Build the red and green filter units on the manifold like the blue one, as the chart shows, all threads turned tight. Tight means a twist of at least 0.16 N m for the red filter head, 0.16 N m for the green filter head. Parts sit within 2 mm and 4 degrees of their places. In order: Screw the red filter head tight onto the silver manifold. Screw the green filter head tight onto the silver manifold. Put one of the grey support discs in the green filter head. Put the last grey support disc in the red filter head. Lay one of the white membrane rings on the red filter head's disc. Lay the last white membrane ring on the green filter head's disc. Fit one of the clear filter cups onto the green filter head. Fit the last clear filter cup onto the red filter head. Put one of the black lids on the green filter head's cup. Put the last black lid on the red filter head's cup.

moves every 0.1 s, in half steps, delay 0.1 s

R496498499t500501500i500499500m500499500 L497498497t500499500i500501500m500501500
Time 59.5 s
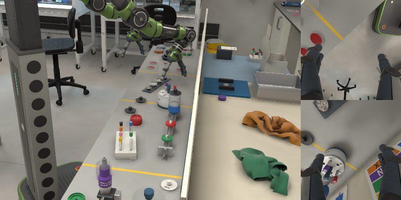C526 R537671683500600500583500555126t500425646i512574647m488574647e483585648 L475671775500600500417500445126t500575645i512426647m488426647e422585740

R494498500501498499500t500503501i500498501m500498501 L499498496500502500500t500496501i500503501m500503501
R491500503504496499500t500513504i500490503m500490503 L501498493500506497500t500487504i500510503m500510503
R484506510509488497500t500504500i500498500m500498500 L507500485500514494500t500496500i500502500m500502500
R474510517513482496500t500515504i500489503m500489503 L513504473500522492500t500485504i500512503m500512503
R463512522517472495500t500497497i500501498m500501498 L519506462502532490500t500502497i500500498m500500498
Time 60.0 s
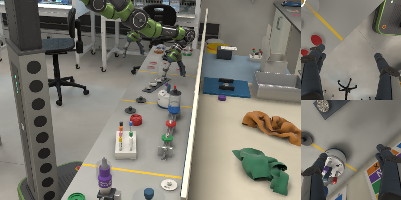C526 R536672684501600502582498557117t500434648i512568649m488568649e482587647 L476672775501600500415501447117t500567648i512432648m488432648e422586739

R457512525521466493500t500498497i500500498m500500498 L523506452502540487500t500502497i500500498m500500498
R452508525523462492500t500496497i500502498m500502498 L525506448502544484500t500504497i500498498m500498498
R449504522524460490500t500502499i500498499m500498499 L523506444502546484500t500498499i500502499m500502499
R447498518524460490500t500504500i500497500m500497500 L520504444502548487500t500495500i500504500m500504500
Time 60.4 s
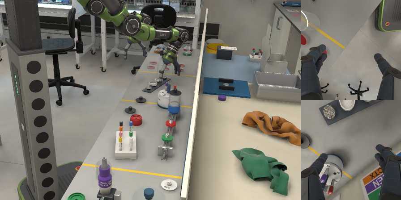C526 R530674689503599513571489570116t500434646i512566647m488566647e473594644 L480673768508600499407507465114t500566646i512434647m488434647e420590733

R446492514524458490500t500504500i500496500m500496500 L518502441502548487500i500504500m500504500
R446486508523458492500t500504500i500496500m500496500 L515502441503548489500t500495500i500504500m500504500
R446482502521458490500t500504500i500496500m500496500 L512500441502548490500t500496500i500504500m500504500
R448476498521458490500t500504500i500496500m500496500 L508498439502550490500t500496500i500504500m500504500
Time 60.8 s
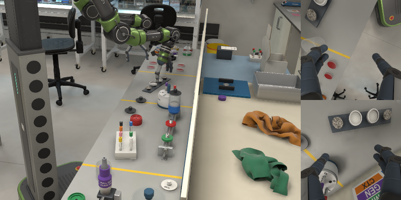C526 R522673692503596526552476582106t500439646i512562647m488562647e462602638 L484674759514599497401514491104t500561646i512439647m488439647e416595726

R448470492520456489500t500504500i500496500m500496500 L505496439500550492500t500495500i500504500m500504500
R449464488520456489500t500504500i500496500m500496500 L501496441503550492500t500495500i500504500m500504500
R452460483517456489500t500504500i500496500m500496500 L498494441503548494500t500495500i500504500m500504500
R455456477516456487500t500504500i500496500m500496500 L495494441503548494500t500495500i500504500m500504500
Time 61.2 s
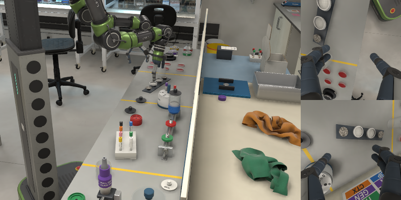C526 R513669691501593538529463588097t500443646i512557647m488557647e451607630 L485673749518598494404519519094t500555646i512444647m488444647e412599720

R459452473516456487500t500504500i500495500m500495500 L492492441503548494500t500495500i500505500m500505500
R464448469514456486500t500504500i500491500m500491500 L489492443504550496500t500495500i500505500m500505500
R466444463513456485500t500504500i500496500m500496500 L485490445504550499500t500496500i500505500m500505500
R472440457510456485500t500504500i500496500m500496500 L482488445504550499500t500497500i500505500m500505500
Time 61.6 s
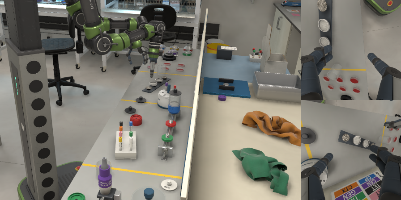C526 R507661687497589546504454589086t500448646i512551647m488551647e442610623 L484673739519598490413521545082t500549646i512449647m488449647e406603714

R475438452509456483500t500504500i500496500m500496500 L481486446504550499500t500499500i500501500m500501500
R482436445504456482500t500508500i500493500m500493500 L475486449506548500500t500490499i500507500m500507500
R489434438503456480500t500522498i500483499m500483499 L474484450506548500500t500499500i500501500m500501500
R498430429499456479500t500507500i500495500m500495500 L471482453507548501500t500493500i500507500m500507500
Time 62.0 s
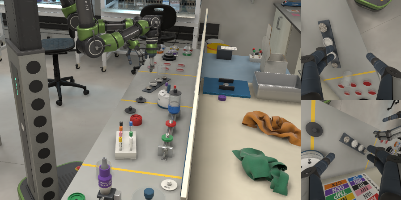C526 R503651680493587549478451584074t500454646i512545647m488545647e435612616 L482671731516598488429520568073t500544645i512453647m488453647e400606709

R506428421496456479500t500494500i500505500m500505500 L469482454508550503500t500504500i500499500m500499500
R516428411492458477500 L466480457508550503500t500504500i500499500m500499500
R526430401488460476500t500492500 L465478459510548504500
R535432393483464477500 L461476463510548504500
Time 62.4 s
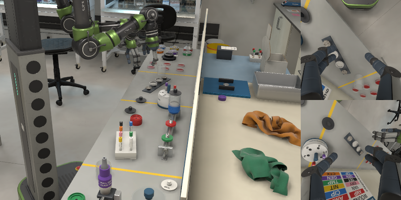C526 R504640668492588546452456576069t500457646i512543647m488543647e430612613 L477668723512599488450516585070t500544645i512456647m488456647e393608706

R544436387480468480500 L459474464511548506500
R548440383479474481500 L458474466511548506500
R549444382476480484500 L456472470513548507500
R549448382475484486500 L458472474513544507500
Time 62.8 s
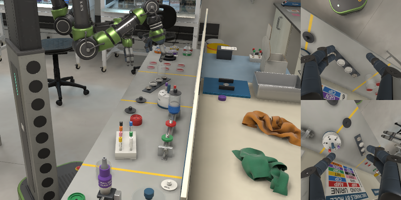C526 R511630650495593537434469569074t500454646i512545647m488545647e431612612 L471664717506600492475509596073t500546645i512455647m488455647e385610704

R549452379473486487500 L459472478511540506500
R548454377473490490500 L465476484510532504500
R544456376473492493500 L473482490508524503500
R541456376473496495500 L483488494
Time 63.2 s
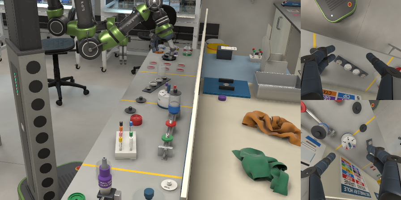C526 R519622630499597523427483566074t500454646i512545647m488545647e436612613 L464660714501600498498502600073t500546645i512455647m488455647e378612703

R538458373473498495500
R534460380475498497500
R527462390477500500500
R519468411482500501500
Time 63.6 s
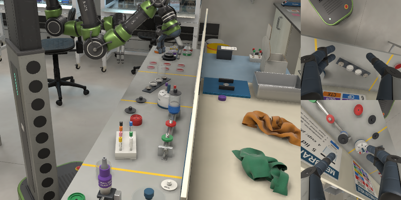C526 R526615609501600509425495566074t500454646i512545647m488545647e443611612 L463658713500600500504500600073t500546645i512455647m488455647e376612703

R512476435486502500500
R503486460
hold
R496496493497500500500
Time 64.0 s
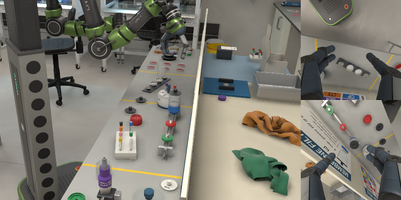C526 R529611597501600501425500567074t500454646i512545647m488545647e449610611 L463658713500600500504500600073t500546645i512455647m488455647e376612703

hold
hold
R499498501
hold
hold
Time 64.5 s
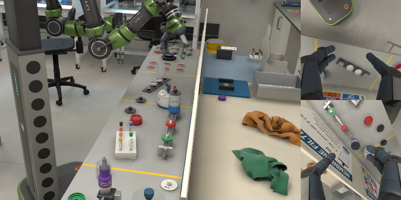C526 R529611596500600500425501566074t500454646i512545647m488545647e449610610 L463658713500600500504500600073t500546645i512455647m488455647e376612703

L496498501500502500500
L494498500
hold
L497498500500500500500
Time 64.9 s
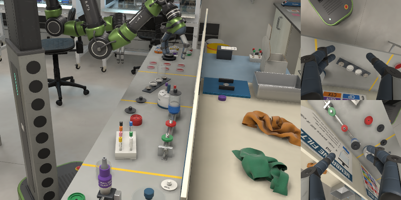C526 R529611596500600500425501566074t500454646i512545647m488545647e449610610 L462658713500600500504500600073t500546645i512455647m488455647e376612703

hold
hold
L497500500
B500499497
B499496488
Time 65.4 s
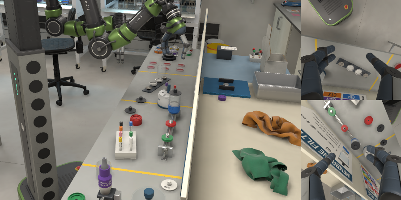C526 R529611596500600500425500567074t500454646i512545647m488545647e449610610 L462658713500600500504500600073t500546645i512455647m488455647e376612703

B499491476
B498487464
B498483454
B497480445
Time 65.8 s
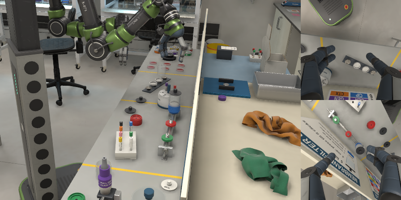C526 R526611581501600499431501572074t500454646i512545647m488545647e448610603 L469658703500600500513500599073t500546645i512455647m488455647e381612700

B496476436
B495474430
B495473425
B494473422
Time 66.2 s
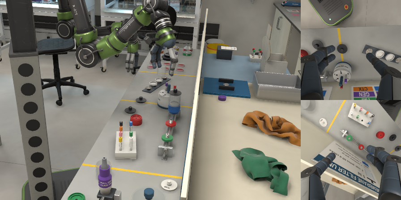C526 R515611543500600500446501584074t500454646i512545647m488545647e442610582 L483658674500600500532500595073t500546645i512455647m488455647e394612690

B494472421
B495472423
B495473426
B495475430
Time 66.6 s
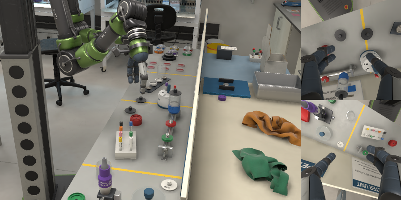C526 R491611503500600500468500595074t500454646i512545647m488545647e430610558 L490658638500600500553500585073t500546645i512455647m488455647e408612674

B496477437
B497480445
B497484454
B498488465
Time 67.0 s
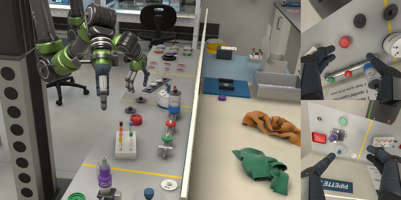C526 R467611477500600500485500599074t500454646i512545647m488545647e416610541 L490658609500600500567499574073t500546645i512455647m488455647e417612659

B499492477
B500496489
hold
hold
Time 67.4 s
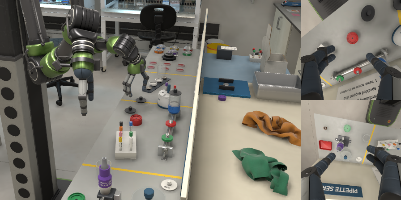C526 R458611469500600500491500600074t500454646i512545647m488545647e409610535 L489658600500600500572499570073t500546645i512455647m488455647e419612652

hold
hold
L497498500
hold
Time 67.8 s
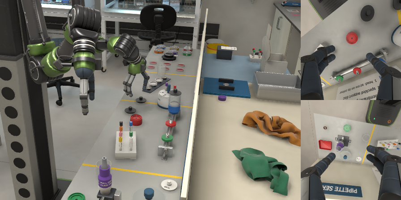C526 R458611470500600499491501600074t500454646i512545647m488545647e410610535 L490658601500600500571500570073t500546645i512455647m488455647e419612652

hold
hold
hold
R499500504
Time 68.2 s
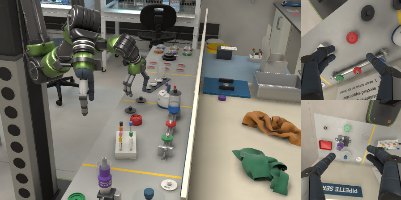C526 R458611469500600500491500600074t500454646i512545647m488545647e410610535 L490658601500600500571500570073t500546645i512455647m488455647e419612652

R497510503e500512500 L499510501e501512499
R497526503e500528500 L499528501e501528499
R499546501e499544501 L499548501e500544500
R499560501e496554504 L499562501e500552500
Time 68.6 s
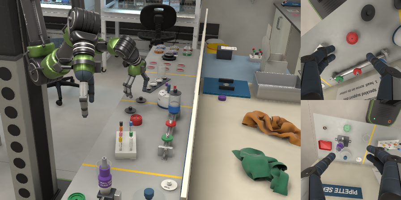C526 R458614470500600500491500600074t500454646i512545647m488545647e409611535 L490661601500600500571500570073t500546645i512455647m488455647e419613652

R499562501e497556503 L499562501e500556500
R497560503e497558503 L497562503e500556500
R497554503e500556500 L497556503e500556500
R497552503e501556499 L497552503e500556500
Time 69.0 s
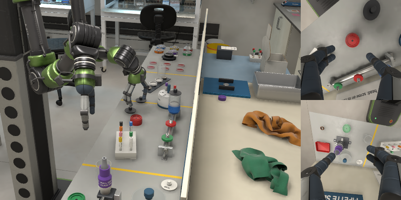C526 R458624470500600500491500600074t500454646i512545647m488545647e409620536 L490671601500600500571500570073t500546645i512455647m488455647e419622652

R497542503e507554493 L499542501e501556499
Re507538493 L499526501e501540499
R499510501
hold
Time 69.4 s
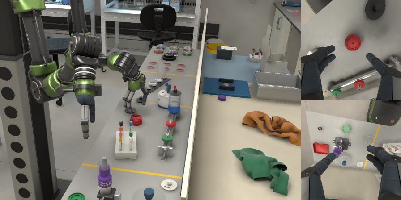C526 R458630470500600500491500600074t500454646i512545647m488545647e409629535 L490678601500600500571500570073t500546645i512455647m488455647e419631652

hold
hold
L499500507
L498504513
L500520517
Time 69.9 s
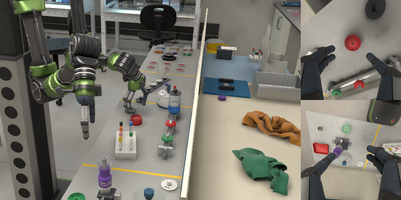C526 R458631469500600500491501600074t500454646i512545647m488545647e410630535 L490678601500600500571500570073t500546645i512455647m488455647e419631652

L498538518
L498546513
L497540508
L499526504
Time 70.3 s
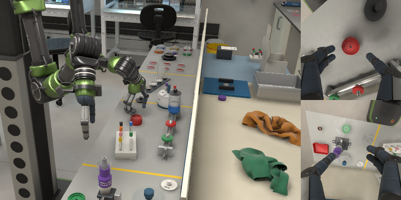C526 R458631470500600500491500600074t500454646i512545647m488545647e410630535 L490683603500600500571500570073t500546645i512455647m488455647e418632654

hold
hold
hold
hold
L497508503t500497500i500502500m500502500
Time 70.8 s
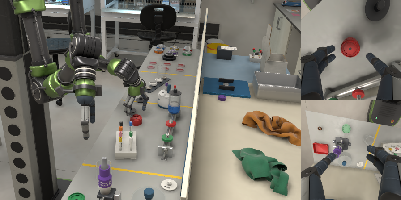C526 R458631469500600500491500600074t500454646i512545647m488545647e410630535 L490686603500600500571500570073t500546645i512455647m488455647e418632654

L497520503499500501500t500484498i500512499m500512499
L497540503t500496500i500503500m500503500
L499552501t500484497i500514498m500514498
L499550501t500506501i500497500m500497500
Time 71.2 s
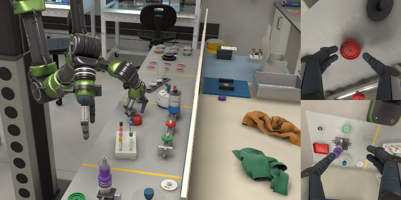C526 R458631470500600500491500600074t500454646i512545647m488545647e410630535 L489690603500600500571500570058t500537645i512462646m488462646e418632654

L499540501
L497526503t500510501i500493501m500493501
Lt500504500
Lt500501500i500499500m500499500
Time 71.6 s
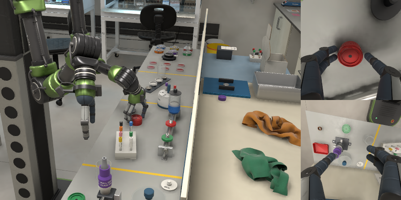C526 R458631469500600500491500600074t500454646i512545647m488545647e410630535 L489696603500600500571500570065t500542645i512459647m488459647e418632654

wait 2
Lt500495500i500505500m500505500
hold
Lt500495500i500505500m500505500
Lt500495500i500505500m500505500
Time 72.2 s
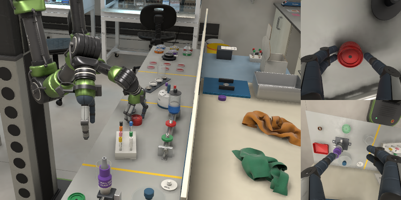C526 R458631469500600500491501600074t500454646i512545647m488545647e410630535 L489696603500600500571501570060t500539645i512462647m488462647e418632654

Lt500495500i500505500m500505500
Li500502500m500503500
Lt500494499i500504499m500505499
Lt500490498i500507499m500507499
L499494501
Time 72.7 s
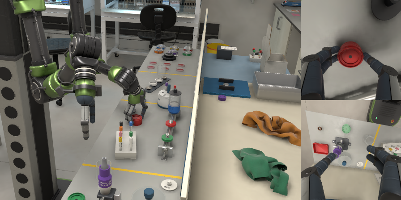C526 R458631469500600500491500600074t500454646i512545647m488545647e410630535 L489696603500600500571501570051t500535645i512467646m488466647e418632654

L499484501t500490498i500508499m500509499
L506464497
L516442490500498500500
L536424479
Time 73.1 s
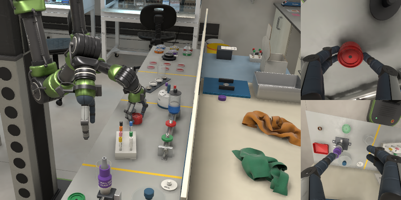C526 R458631470500600500491501600074t500454646i512545647m488545647e410630535 L490693603500600500571501570050t500534645i512467646m488466647e418632654

L557414467500496500500
L575410454500496500500
L588412447501494499500
L594416444
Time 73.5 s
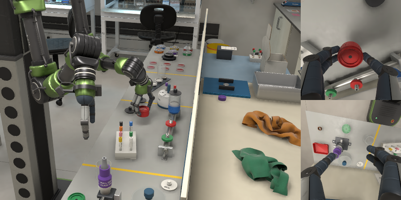C526 R458631470500600499491501600074t500454646i512545647m488545647e410630535 L499680597500600500570501571050t500534645i512467646m488466647e425630648

L597418442501496499500
L598420443500496500500
L600420442499496499500
L592426446499496499500
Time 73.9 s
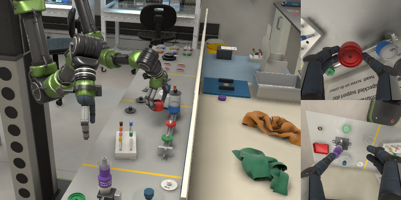C526 R458631469500600500491501600074t500454646i512545647m488545647e410630535 L515667588500600500568500573050t500534645i512467646m488466647e439625635

L583432450499496499500
L567444460
L550458471
L530472485
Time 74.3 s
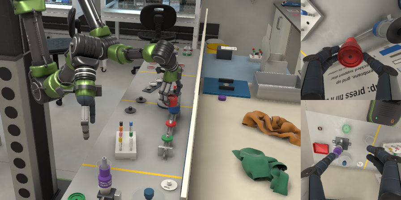C526 R458631469500600500491500600074t500454646i512545647m488545647e409630535 L529657579500600500567500575050t500534645i512467646m488466647e452616624

hold
L504492499
hold
hold
hold
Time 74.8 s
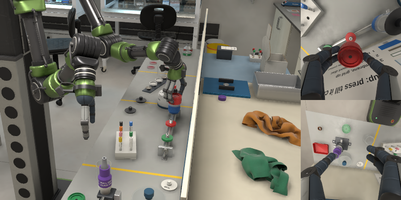C526 R458631470500600500491500600074t500454646i512545647m488545647e409630535 L532654578500600500567500575050t500534645i512467646m488466647e456613621

L496508504500498500500
L491522508
L486546511
L484568513500500500500
L486586511
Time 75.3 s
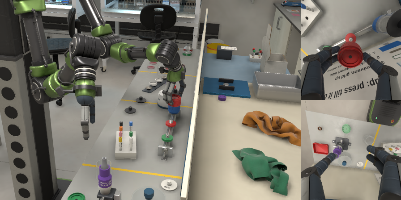C526 R458631469500600500491500600074t500454646i512545647m488545647e409630535 L531658578500600500566500575050t500534645i512467646m488466647e455614622

L490592510
L493582507
L496564504
L497544503
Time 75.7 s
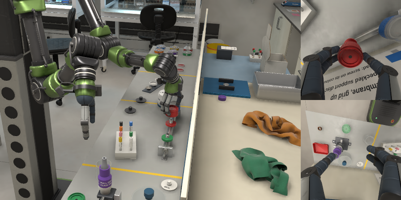C526 R458631470500600500491501600074t500454646i512545647m488545647e409630535 L529672580500600500566500575050t500534645i512467646m488466647e453616624

L497532503
L497524503
L499520501500508500500
L499512501500546500500
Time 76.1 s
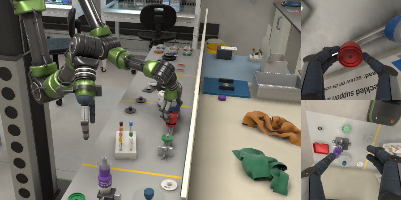C526 R458631469500600500491500600074t500454646i512545647m488545647e409630535 L529679580500600500566500575050t500534645i512467646m488466647e453616624

L499506501500588500500
L497502503500622500500
L497502503500638500500
L497502503499646499500
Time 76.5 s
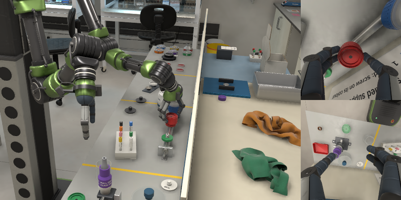C526 R458631470500600500491501600074t500454646i512545647m488545647e409630535 L529680580499600500589501546049t500534645i512468646m488467647e449619628

L499502504499640499500
L499500504499602496500
hold
hold
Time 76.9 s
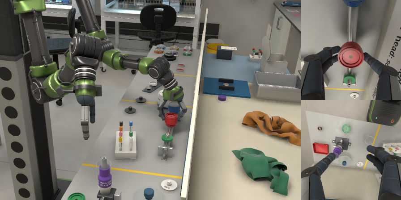C526 R458631470500600500491500600074t500454646i512545647m488545647e410630535 L529680580499600501596501473049t500535645i512468646m488468647e443624636

hold
hold
hold
L489496506t500495499i500503499m500504499
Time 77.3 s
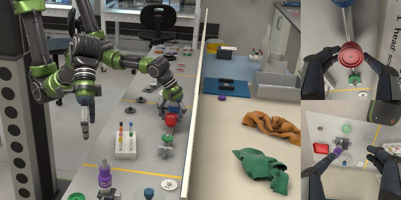C526 R458631469500600500491500600074t500454646i512545647m488545647e409630535 L529680580500600500593500464049t500535645i512468646m488468647e443625637

L480492505500498500500t500501500i500501500m500501500
L476490496500484500500t500501500i500498500m500498500
L473488481500470500500t500501500i500496500m500496500
L469488469500456500500t500499499i500494500m500494500
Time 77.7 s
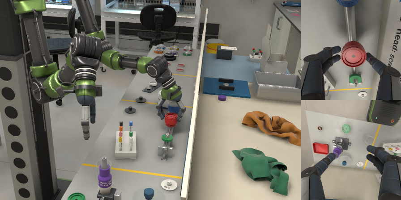C526 R458631469500600499491501600074t500454646i512545647m488545647e410630535 L527680580500600500595500468057t500542646i512468646m488467646e441625638

L464490460500450500500
L458494460500448500500
L455496466499448499500t500493500
L452496480500446497500t500491500
